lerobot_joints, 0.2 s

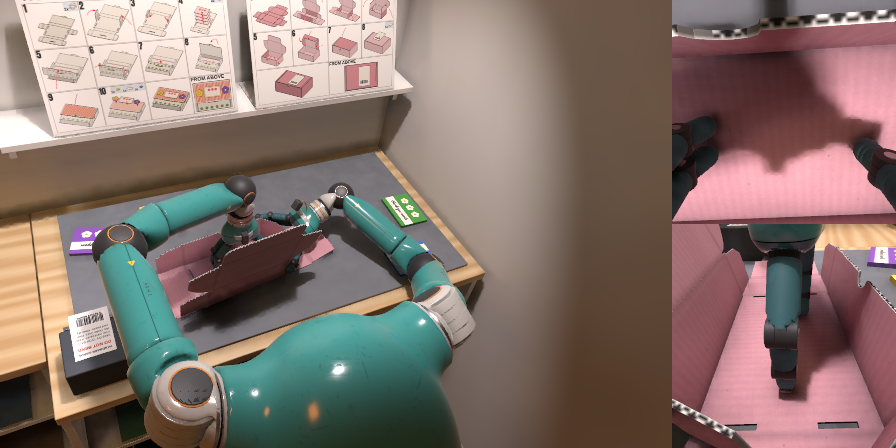R joints 64 45 -20 83 -65 79 -159, 539 -79 52, -13 92 -38, 99 14 0, 126, tips 0 -93 133, 12 96 133, -12 88 137. L joints 119 37 -84 82 -84 83 -18, 536 -3 29, 0 1 -100, 2 -100 -1, 97, tips 0 58 145, 12 -55 147, -12 -55 147. Torso joints 371. Base. Camera -293 276 1024, 60 -40 -69, -44 -89 13
{"right_j1.pos": 64.4, "right_j2.pos": 45.3, "right_j3.pos": -19.8, "right_j4.pos": 82.7, "right_j5.pos": -65.3, "right_j6.pos": 78.8, "right_j7.pos": -159.1, "right_grip.pos": 100, "right_thumb_x.pos": 0.0, "right_thumb_y.pos": -93.3, "right_thumb_z.pos": 132.6, "right_index_x.pos": 11.5, "right_index_y.pos": 95.7, "right_index_z.pos": 133.0, "right_middle_x.pos": -11.5, "right_middle_y.pos": 87.7, "right_middle_z.pos": 137.4, "left_j1.pos": 118.8, "left_j2.pos": 36.7, "left_j3.pos": -83.9, "left_j4.pos": 82.1, "left_j5.pos": -83.7, "left_j6.pos": 83.2, "left_j7.pos": -18.4, "left_grip.pos": 77, "left_thumb_x.pos": 0.0, "left_thumb_y.pos": 58.4, "left_thumb_z.pos": 145.4, "left_index_x.pos": 11.5, "left_index_y.pos": -55.4, "left_index_z.pos": 147.2, "left_middle_x.pos": -11.5, "left_middle_y.pos": -55.3, "left_middle_z.pos": 147.3, "t1.pos": 371.2, "forward.pos": 0.0, "left.pos": 0.0, "turn_left.pos": 0.0}

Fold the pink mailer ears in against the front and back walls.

{"right_j1.pos": 64.4, "right_j2.pos": 45.4, "right_j3.pos": -19.9, "right_j4.pos": 82.9, "right_j5.pos": -65.4, "right_j6.pos": 78.7, "right_j7.pos": -158.8, "right_grip.pos": 100, "right_thumb_x.pos": 0.0, "right_thumb_y.pos": -92.1, "right_thumb_z.pos": 133.6, "right_index_x.pos": 11.5, "right_index_y.pos": 94.1, "right_index_z.pos": 134.2, "right_middle_x.pos": -11.5, "right_middle_y.pos": 87.5, "right_middle_z.pos": 137.5, "left_j1.pos": 122.0, "left_j2.pos": 39.7, "left_j3.pos": -81.0, "left_j4.pos": 83.9, "left_j5.pos": -80.9, "left_j6.pos": 86.2, "left_j7.pos": -19.4, "left_grip.pos": 70, "left_thumb_x.pos": 0.0, "left_thumb_y.pos": 56.2, "left_thumb_z.pos": 145.8, "left_index_x.pos": 11.5, "left_index_y.pos": -52.8, "left_index_z.pos": 147.8, "left_middle_x.pos": -11.5, "left_middle_y.pos": -51.1, "left_middle_z.pos": 148.2, "t1.pos": 371.4, "forward.pos": 0.1, "left.pos": 0.0, "turn_left.pos": 0.0}
